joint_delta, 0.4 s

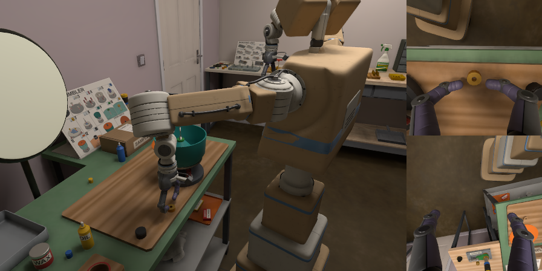R joints -23 138 37 120 -68 38 63, 317 -350 1157, 0 0 -100, 0 100 0, 126, tips 0 -74 146, 0 74 147. L joints 96 61 -125 114 -61 -10 68, 300 392 883, 0 0 -100, -30 95 0, 38, tips 0 27 130, 0 -27 131. Torso joints 575. Base. Camera -223 863 1495, 56 -70 -45, -79 -62 -1

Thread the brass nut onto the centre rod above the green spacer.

L461489497473536484481499t500497500i500502499 B500500500
